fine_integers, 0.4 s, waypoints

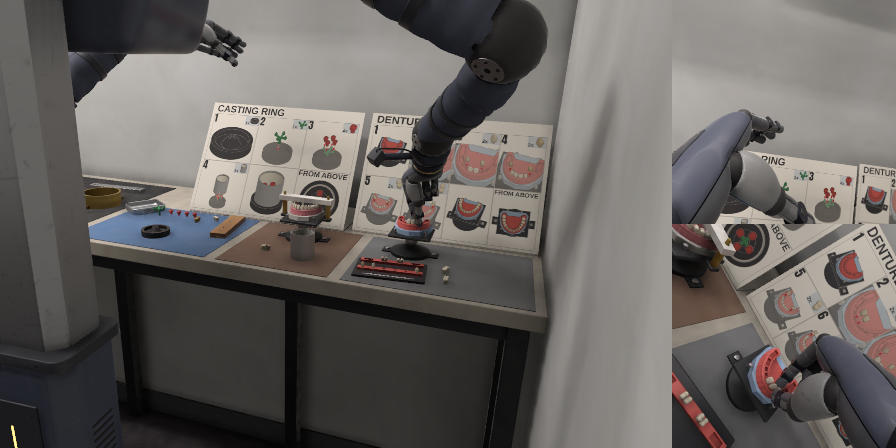R 463 -402 87, 13 -15 -98, 92 38 6, 0, tips 15 40 124, 16 57 126, 6 44 66, -10 41 59, -22 40 54. L 561 36 395, 39 -74 -55, -92 -26 -29, 96, tips 15 12 123, 21 -106 124, 4 -106 125, -13 -107 122, -28 -104 102. Base. Camera -594 -497 410, 92 23 -31, 25 -97 3
46284,-40248,8683,16447,24536,-763,0,1512,3966,12419,1618,5685,12584,634,4376,6640,-1022,4133,5946,-2173,4042,5392,56087,3563,39471,18758,-16555,12570,9600,1504,1198,12309,2111,-10565,12424,398,-10618,12530,-1256,-10690,12154,-2815,-10437,10222,0,0,0

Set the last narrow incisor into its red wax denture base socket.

46274,-40282,8557,16336,24604,-753,624,1508,3164,12410,1518,6245,12576,634,4426,6940,-1022,4084,6296,-2173,4042,5592,56042,3567,39375,18752,-16551,12572,9600,1503,1195,12310,2112,-10562,12425,398,-10616,12531,-1257,-10692,12153,-2815,-10435,10223,-5,-3,-4
